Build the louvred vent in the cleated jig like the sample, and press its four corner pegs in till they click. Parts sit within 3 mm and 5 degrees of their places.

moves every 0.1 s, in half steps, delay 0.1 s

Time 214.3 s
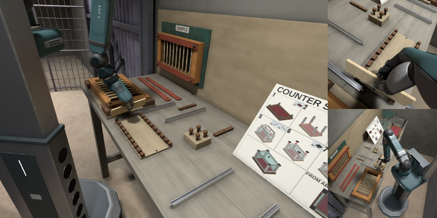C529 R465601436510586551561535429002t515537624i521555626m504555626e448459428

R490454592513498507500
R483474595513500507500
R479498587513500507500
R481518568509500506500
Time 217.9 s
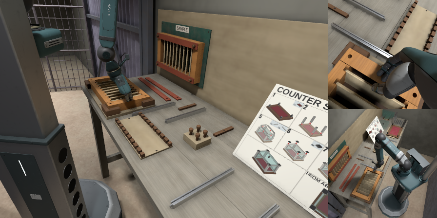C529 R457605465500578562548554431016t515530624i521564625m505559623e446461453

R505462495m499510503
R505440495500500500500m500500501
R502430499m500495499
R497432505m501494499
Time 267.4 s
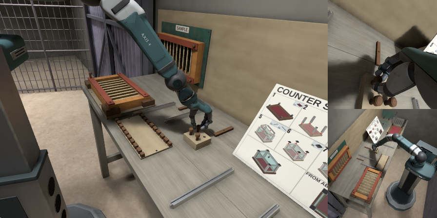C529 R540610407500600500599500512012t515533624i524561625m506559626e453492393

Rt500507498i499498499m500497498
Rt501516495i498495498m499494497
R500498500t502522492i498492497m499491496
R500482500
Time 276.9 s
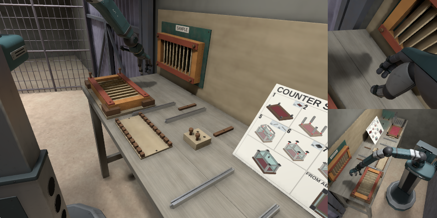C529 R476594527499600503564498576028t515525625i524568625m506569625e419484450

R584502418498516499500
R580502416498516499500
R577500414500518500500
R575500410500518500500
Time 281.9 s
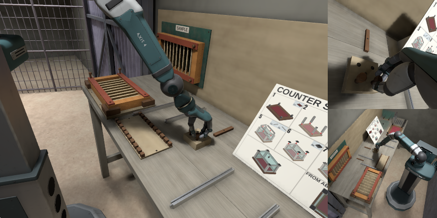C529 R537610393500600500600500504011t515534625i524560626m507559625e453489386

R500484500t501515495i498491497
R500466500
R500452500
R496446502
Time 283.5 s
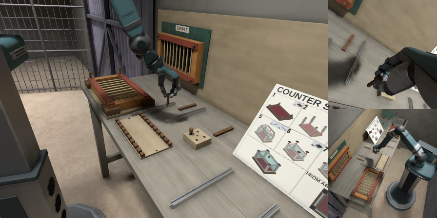C529 R505583426501600499596500528008t514536624i524561626m506558625e437453403

R407500559499482502500
R404498557500482500500
R400498552500482500500
R400500548500482500500
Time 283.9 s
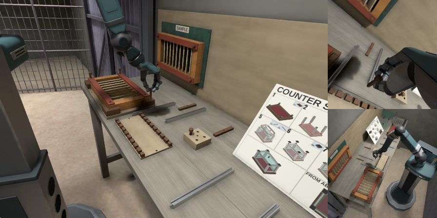C529 R486583438501600499591500541008t514536624i524561626m506558625e431448410

R397504541499480502500
R395508537499480502500
R395516530500480500500
R396524526500480500500
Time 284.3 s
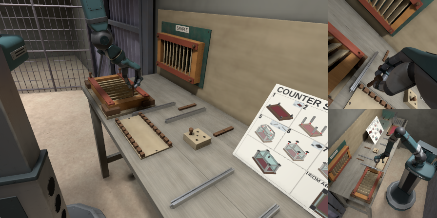C529 R465583446501600499584500554008t514536624i524561626m506558625e424445417

R404528519501482503500t503517494i498487495m500494497
R416528512501484503500t503515495i498488496m500495498
R435524508500488500500t503514496i498489496
R455518504500492500500
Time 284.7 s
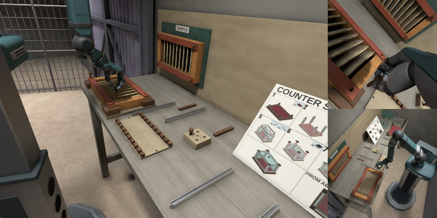C529 R445589450501600499577500564008t514536624i525560626m506558625e421448426

R476510504
hold
R499500502500500500500
hold
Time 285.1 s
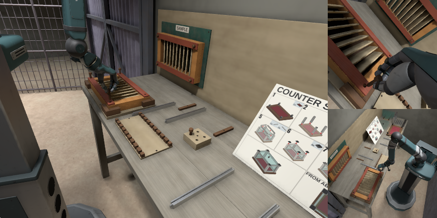C529 R439591450501600499574500567008t514535625i525560626m506558625e420450429

hold
R500504500502502501500
R500508500504504500500
R500510500504506500500
R500510500504506500500
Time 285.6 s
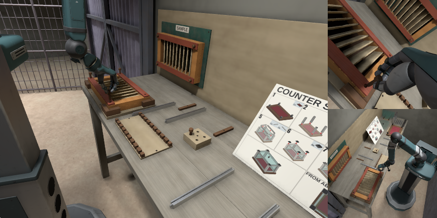C529 R439592450500600501575499566008t514535625i525560626m506558625e421451429

R498512499504504500500
R498512499503504499500
R500512500
R501512498
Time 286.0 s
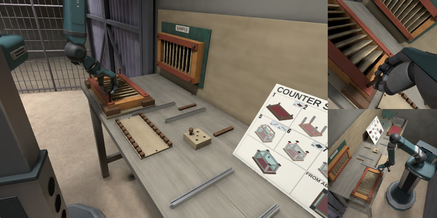C529 R439595450500600503577498563008t514535625i525560626m506558625e423454431

R501510498
R498510499t504515495i497489496m500496499
R498512499
R500512500
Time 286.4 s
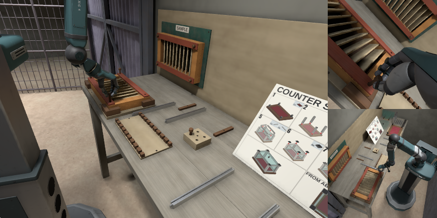C529 R439597450500600503577498563009t515535625i524560626m506558625e424457432

R502512501
R500512500
Rt503516495i498488496m500496498
Rt504518493i498487495m500495497
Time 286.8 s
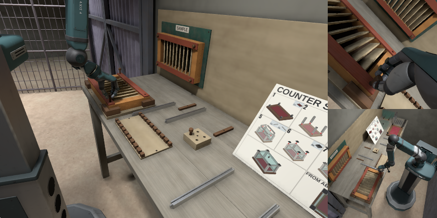C529 R439599450500600504577498563008t515535625i524560626m506558625e425459432

R500500500t504520492i497486494m500494497
hold
hold
hold
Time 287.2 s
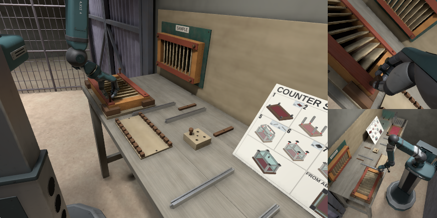C529 R439599450500600503577498563008t515536624i524560625m506557625e425459432

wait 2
Rt502510497i499493498m500497499
Rt499500500i500499500m500499500
Rt500498500i500502500m500502500
Rt500496500i499504500m500504500
Rt500491500i500509500m500510500
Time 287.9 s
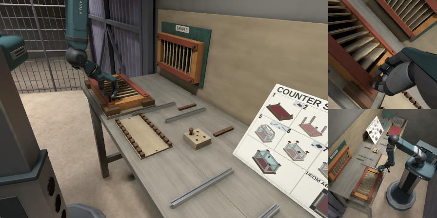C529 R439599450500600503577498563011t515533625i524562626m506558625e425459432

Rt500491499i500509499m500510500
Rt500495500i500503500m500506501
Rm500502500
R500488500
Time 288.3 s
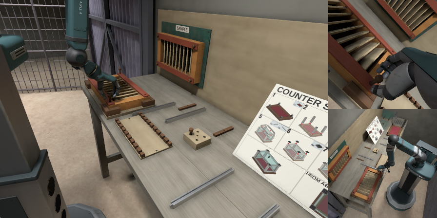C529 R439599450500600503577498563029t515525624i524570625m506568625e425459432

R503468499
R517448499500504500500
R543434499500508500500
R567428496499512502500
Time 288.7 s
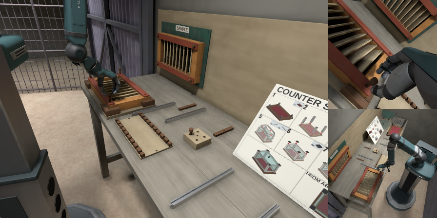C529 R440593450500600503578497563028t515525625i524569626m506568625e423453429

R584430492499514502500
R592440486500516500500
R598454480498518499500
R604470472498518499500
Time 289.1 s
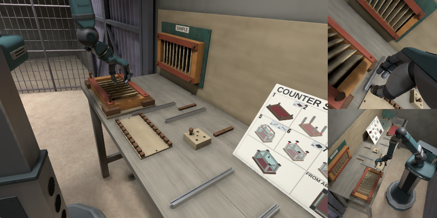C529 R456579449500600503584498554028t515525625i524568626m506568625e419441418

R607486467498518499500
R607496459498518499500
R606500454498518499500
R602502449500518500500
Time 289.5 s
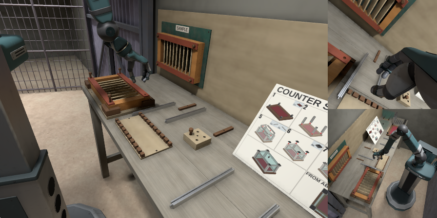C529 R478575443500600502590499543028t515525625i524568626m506568625e424441411

R601504443500518500500
R597506439498518499500
R594508435498516499500
R589516431498516499500
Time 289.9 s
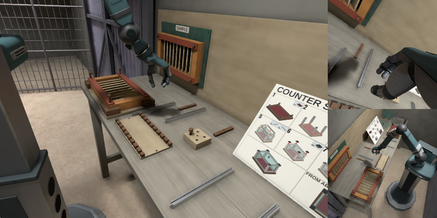C529 R500576432500600501595500530028t515525625i524568626m506568625e432447404

R584528428498516499500
R577542428498516499500
R572554429500514500500
R564560434498512499500
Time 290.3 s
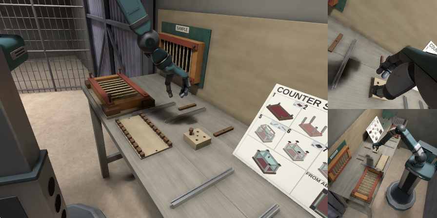C529 R517581417500600501598500519028t515525625i524568626m506568625e440457398

R553560439498510499500
R541552451499510497500
R529540462
R517522478500504500500
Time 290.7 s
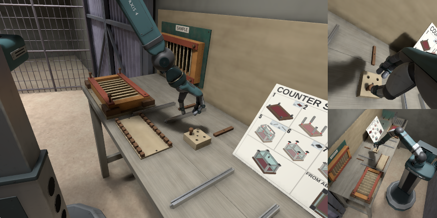C529 R529594405499600500599501511028t515525625i524568626m506568625e448471392

R506508490500502500500
hold
hold
R501520498
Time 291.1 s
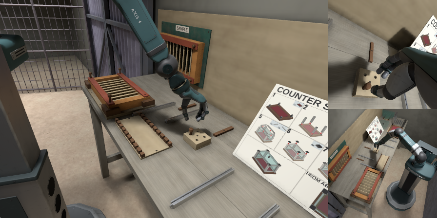C529 R531597402500600500600500509028t515525625i524568626m506568625e449474391

R502542497
R499552497
R501550498
R498540499
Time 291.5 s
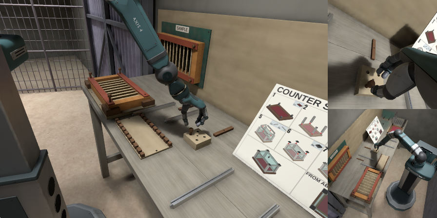C529 R532603402500600500600500509028t515525625i524568626m506568625e451480391

R498526499
R500512500
hold
hold
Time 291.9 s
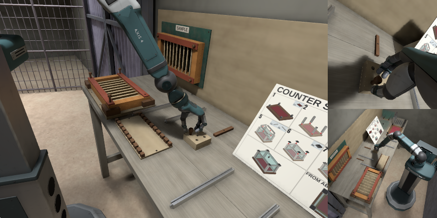C529 R532610402500600500600500509028t515525625i524568626m506568625e452485391

hold
Rt500506500i500494500m500496501
hold
Rt500506500i500494500m500495500
Rt500505500i500494500m500494500
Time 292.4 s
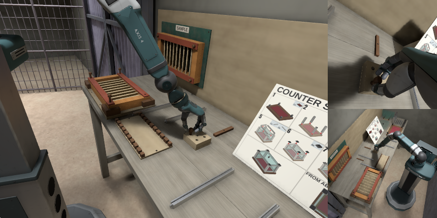C529 R532610402500600500600500509019t515530625i524563626m506565626e452485391

Rt500505500i500494500m500494500
Rt500501500m500494500
Ri500499499m500494499
Rt501507498i499495498m500498498
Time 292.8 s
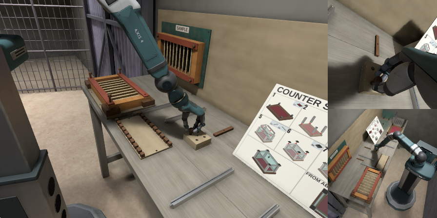C529 R532610402500600500600500509012t515531625i524559626m506558626e452485391

Rt502516495i499493497m500496497
Rt502519494i499491497m500495497
R500492500
R500476500t502516495i498491497
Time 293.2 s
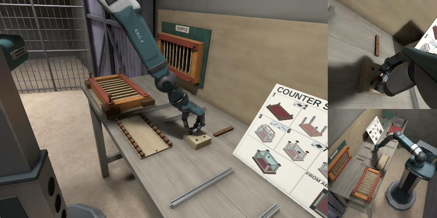C529 R532610402500600500600500509009t515534624i525559626m506558625e452485391

R500460500
R498452499
R498440506
R494424517500496500500
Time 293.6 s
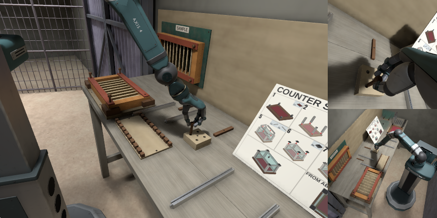C529 R532601402500600500600500509009t515534624i525559626m506558625e451479391

R486424541500492500500
R474440566500488500500t502516495i497490497m500493498
R466458585499484502500t502515495m500494498
R461470594499482502500
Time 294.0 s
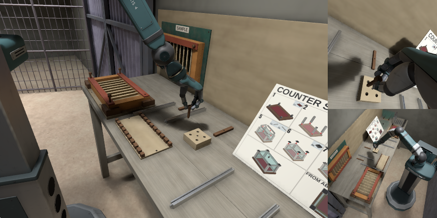C529 R528587412500600500599500516009t515534624i525559626m507558625e446467394

R455478595500482500500
R450484596500482500500
R447490597500482500500
R444496595500480500500
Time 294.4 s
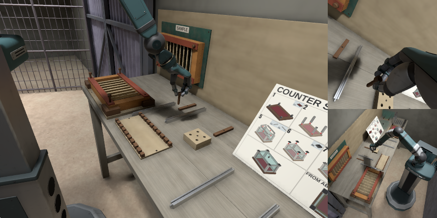C529 R518583431500600499596500529009t515534624i524559626m507558625e441460403

R442498591500480500500t503515495
R437500590499482502500m499494497
R434502588501482503500t503516495
R430504586500480500500i498489496
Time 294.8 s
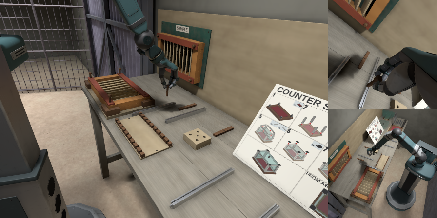C529 R506582450500600499591500542009t515534624i524559626m506558625e436457413

R428510582500480500500
R426518578500480500500
R427524572500482500500t502518494m500494497
R431528563500484500500t502519493i497488496m500493497
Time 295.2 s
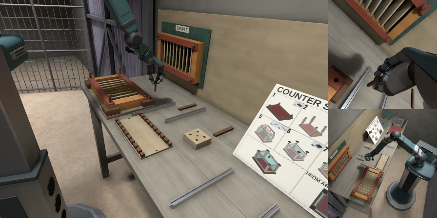C529 R491585466500600499583500555009t515534624i525559626m506557625e431457422

R444526550500486500500t503520493
R459522533500490500500
R475514520
R486506510t503515495i497490496m500495498
